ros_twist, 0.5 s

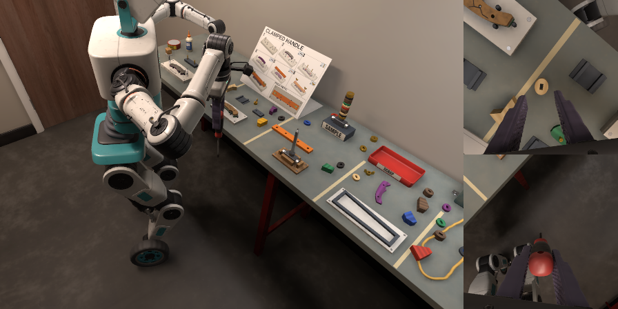R 315 -299 250, 0 -1 -100, -42 -91 0, 33. L 410 253 72, 0 0 -100, -96 29 0, 44. Base. Camera 155 -1097 889, 19 69 -70, 98 -21 5

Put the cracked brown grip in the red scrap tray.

right_twist: {linear: {x: 0.000, y: 0.000, z: 0.000}, angular: {x: 0.00, y: 0.00, z: 0.00}}
right_gripper: {position: 0.000}
left_twist: {linear: {x: 0.037, y: -0.231, z: 0.005}, angular: {x: 0.01, y: 0.00, z: 1.00}}
left_gripper: {position: 0.044}
cmd_vel: {linear: {x: 0.000, y: 0.000}, angular: {z: 0.000}}
